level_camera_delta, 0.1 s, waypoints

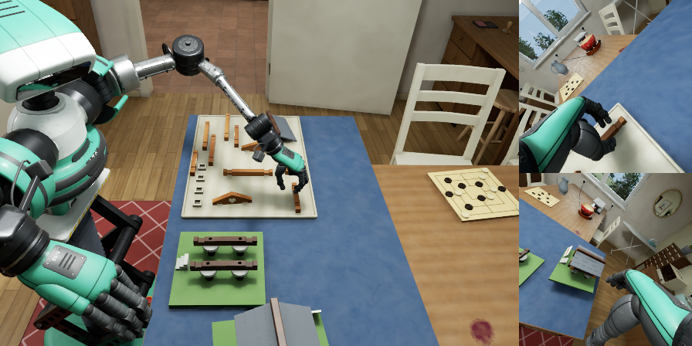R -204 514 310, 0 100 0, 99 0 -13, 96, tips 15 -12 123, 21 106 124, 4 106 125, -13 107 122, -28 104 102. L 115 825 914, 0 100 -1, -98 0 17, 25, tips 15 -27 124, 23 -67 126, 7 -67 125, -9 -40 66, -21 -39 59. Base. Camera 915, 2 64 76, 100 -3 0

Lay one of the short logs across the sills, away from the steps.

R500500500500500501500 L523523525501480500500t500500500i501500500l500500500 B500499500
